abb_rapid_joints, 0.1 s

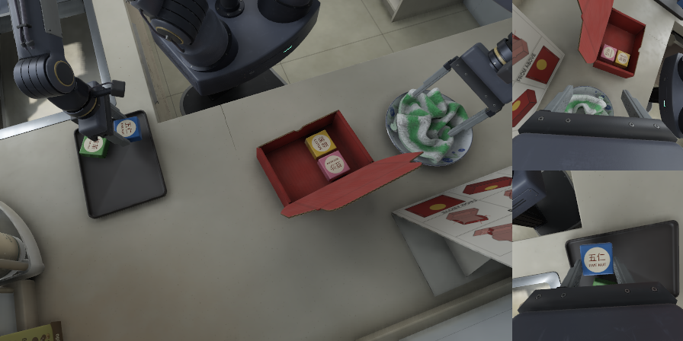R joints -25 -28 -71 115 -31 67 -102, 180 -470 51, 9 20 -97, 91 -42 0, 55. L joints -10 60 12 25 1 101 -69, 618 37 181, -15 -49 -86, -98 0 17, 92. Torso joints 393. Base. Camera 659 -453 748, -27 22 -94, 63 78 0
T_ROB_R: MoveAbsJ [-25.1,-28.1,-71.3,115.0,-31.0,67.0,-101.9], vmax, fine, tool0;
T_ROB_R: g_MoveTo 55.3;
T_ROB_L: MoveAbsJ [-9.9,60.2,11.5,24.8,1.4,101.1,-69.2], vmax, fine, tool0;
T_ROB_L: g_MoveTo 91.9;
Set_torso [393.4];
Set_base [0.0,0.0,0.0];

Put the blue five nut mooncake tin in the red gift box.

T_ROB_R: MoveAbsJ [-14.9,-27.6,-52.9,118.0,-26.6,69.7,-87.8], vmax, fine, tool0;
T_ROB_R: g_MoveTo 50.6;
T_ROB_L: MoveAbsJ [-9.9,60.2,11.5,24.8,1.4,101.0,-69.3], vmax, fine, tool0;
